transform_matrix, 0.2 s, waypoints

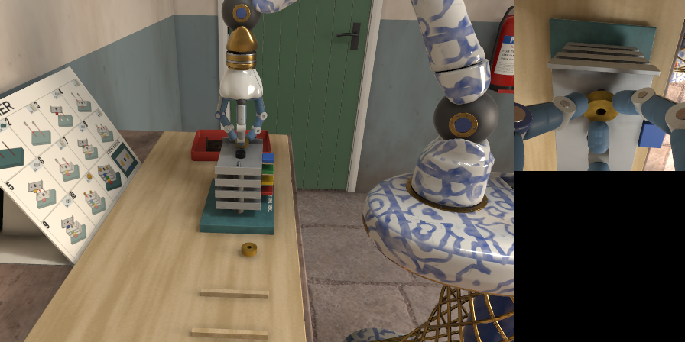R 498 -40 165, 0 -1 -100, -90 43 0, 21, tips 0 -19 146, 18 10 146, -14 7 145. Base. Camera 440 758 487, 3 -89 -45, -100 -4 2
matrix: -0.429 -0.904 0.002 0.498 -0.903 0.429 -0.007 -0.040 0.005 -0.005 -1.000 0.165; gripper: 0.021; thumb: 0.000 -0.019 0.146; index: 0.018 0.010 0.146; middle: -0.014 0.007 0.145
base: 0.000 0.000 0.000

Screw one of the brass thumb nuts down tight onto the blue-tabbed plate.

matrix: -0.434 -0.901 0.002 0.499 -0.901 0.434 -0.004 -0.040 0.002 -0.004 -1.000 0.163; gripper: 0.006; thumb: 0.000 -0.014 0.144; index: 0.012 0.005 0.143; middle: -0.008 0.005 0.142
base: 0.001 0.000 0.001
